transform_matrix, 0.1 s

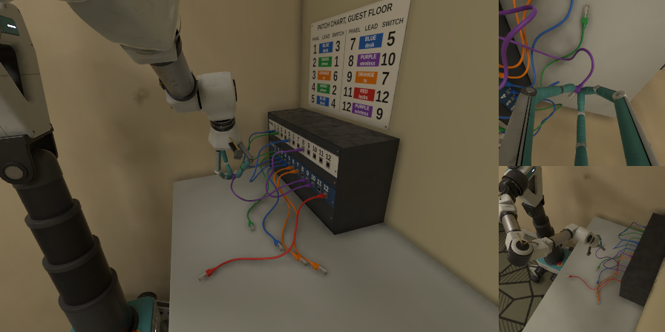R 499 -29 950, 10 44 -89, -94 33 6, 7, tips 0 -21 199, 4 1 200, -4 0 200. Base. Camera 395 -685 1262, 22 89 -40, 96 -27 -6
matrix: -0.321 -0.942 0.098 0.499 -0.833 0.330 0.444 -0.029 -0.450 0.061 -0.891 0.950; gripper: 0.007; thumb: 0.000 -0.021 0.199; index: 0.004 0.001 0.200; middle: -0.004 0.000 0.200
base: 0.000 0.000 0.000

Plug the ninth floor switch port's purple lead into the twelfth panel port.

matrix: -0.465 -0.859 0.212 0.511 -0.726 0.508 0.464 -0.078 -0.506 0.062 -0.860 0.985; gripper: 0.013; thumb: 0.000 -0.013 0.196; index: -0.010 -0.006 0.193; middle: 0.011 -0.007 0.194
